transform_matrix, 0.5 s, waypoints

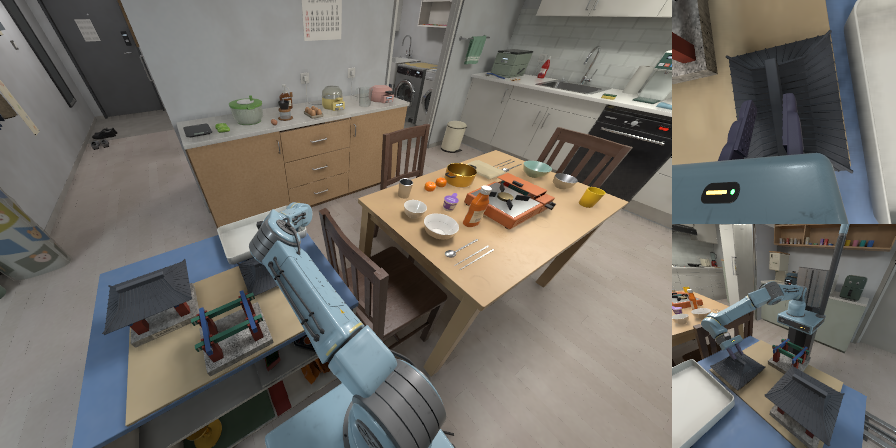R 710 33 109, 1 75 -67, 100 0 1, 32. Base. Camera 13 141 809, 66 -39 -65, -51 -86 0
matrix: -0.003 1.000 0.009 0.710 0.665 -0.005 0.746 0.033 0.746 0.008 -0.665 0.109; gripper: 0.032
base: 0.000 0.000 0.000

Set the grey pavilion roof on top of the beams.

matrix: -0.002 1.000 0.009 0.706 0.665 -0.006 0.747 0.032 0.747 0.007 -0.665 0.090
